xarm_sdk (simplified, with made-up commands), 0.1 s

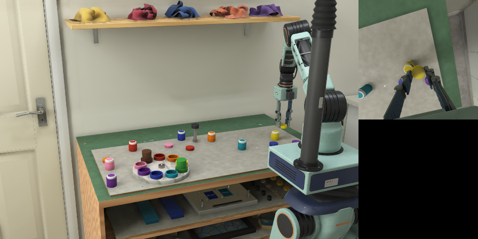R 572 -226 959, 0 0 -100, -1 -100 0, 40. Base. Camera -1017 913 1607, 89 -33 -32, -35 -94 0
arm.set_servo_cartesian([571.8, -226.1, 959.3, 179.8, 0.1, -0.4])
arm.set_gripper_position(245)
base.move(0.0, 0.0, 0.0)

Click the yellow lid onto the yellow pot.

arm.set_servo_cartesian([579.6, -197.7, 959.7, 180.0, 0.3, -0.4])
arm.set_gripper_position(157)
base.move(-0.1, -0.1, 0.0)
